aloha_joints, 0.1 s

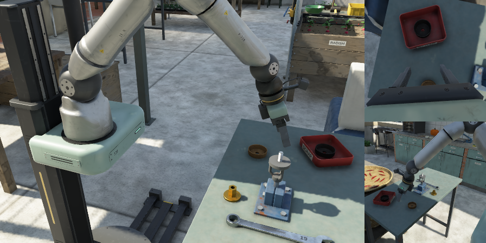R joints 4 38 29 105 -41 26 33, 596 178 67, 33 11 -94, 31 -95 0, 76. Torso joints 483. Camera 625 -705 576, -32 82 -48, 93 36 -2
[0.078, 0.658, 0.506, 1.837, -0.721, 0.447, 0.582, 0.69, 0.483]

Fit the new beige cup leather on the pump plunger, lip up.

[0.095, 0.577, 0.500, 1.994, -0.751, 0.382, 0.642, 0.69, 0.483]
